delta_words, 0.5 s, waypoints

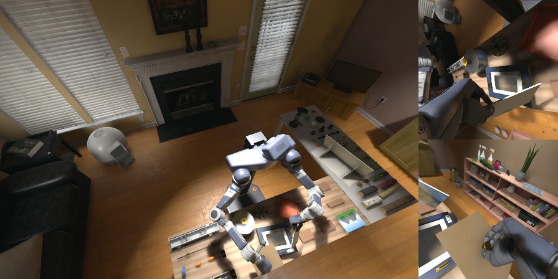R 326 1391 49, 25 94 23, 66 1 -75, 10, tips 15 34 124, 21 60 125, 4 59 126, -13 54 121, -28 56 109. L 548 1316 214, 8 75 -66, 78 -46 -43, 0, tips 16 -41 123, 17 -55 125, 7 -45 63, -10 -43 56, -22 -41 51. Base. Camera 1587, -3 79 61, 100 3 0

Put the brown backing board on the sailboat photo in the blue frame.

R left 45 down 5 near 10 tipaway 3 ccw 1 tipright 3 close 10t502509498i500493498m501496498r500500500l500501500 L left 40 down 20 away 5 tipnear 1 cw 14 tipright 16 open 1t502494497i501510496m500500500r500500500l501501501 B500500500
